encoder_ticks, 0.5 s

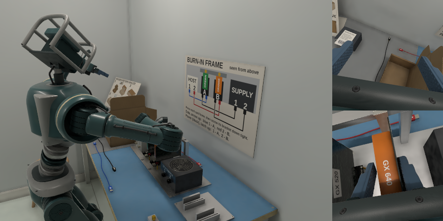R joints 75 40 -94 121 -147 87 95, 482 -140 116, 64 -10 -76, -17 -99 -1, 40. L joints 4 73 53 136 -101 95 33, 365 394 429, 86 2 -51, 3 -100 1, 110. Torso joints 420. Base. Camera -177 -1036 669, 56 77 -31, 81 -59 0
2898,2499,984,3426,373,3041,3132,40,2089,2873,2650,3599,900,3129,2424,110,420,0,0,2048

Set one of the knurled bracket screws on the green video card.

2910,2500,995,3455,394,3072,3137,46,2088,2872,2650,3600,900,3129,2424,110,420,0,0,2048
